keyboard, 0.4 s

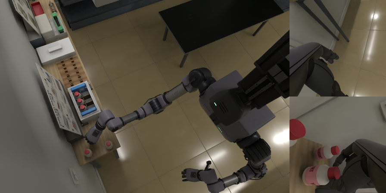R -246 1405 265, -52 85 6, -26 -9 -96, 13, tips 14 26 124, 22 65 125, 5 44 69, -11 40 61, -27 38 55. L 428 1497 56, 32 94 -10, 92 -33 -20, 96, tips 15 12 123, 26 -105 124, 5 -106 125, -16 -106 122, -40 -102 103. Base. Camera 2369, 7 93 37, 100 -7 0

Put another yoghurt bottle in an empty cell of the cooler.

R> a6 r76 w26 x13 middle 0 0 -3 ring 0 1 -3 little 0 0 -1
